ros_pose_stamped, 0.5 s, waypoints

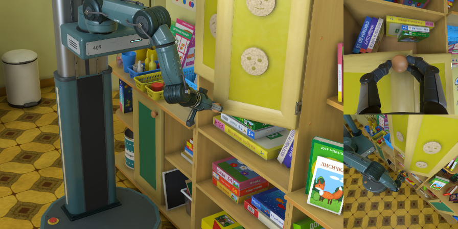R 474 245 910, -24 83 -50, -96 -28 0, 22, tips 0 -23 122, 10 17 121, -10 11 122. Camera 1859 -771 1704, -77 47 -43, 52 86 1
pose: {position: {x: 0.4740, y: 0.2451, z: 0.9105}, orientation: {x: -0.693, y: 0.520, z: 0.400, w: 0.299}}
gripper: {position: 0.0224}
thumb: {thumb_x: 0.0000, thumb_y: -0.0230, thumb_z: 0.1217}
index: {index_x: 0.0097, index_y: 0.0166, index_z: 0.1214}
middle: {middle_x: -0.0097, middle_y: 0.0110, middle_z: 0.1225}

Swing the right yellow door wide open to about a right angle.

pose: {position: {x: 0.4808, y: 0.2368, z: 0.9111}, orientation: {x: -0.695, y: 0.517, z: 0.401, w: 0.297}}
gripper: {position: 0.0090}
thumb: {thumb_x: 0.0000, thumb_y: -0.0205, thumb_z: 0.1207}
index: {index_x: 0.0097, index_y: 0.0152, index_z: 0.1209}
middle: {middle_x: -0.0097, middle_y: 0.0095, middle_z: 0.1215}
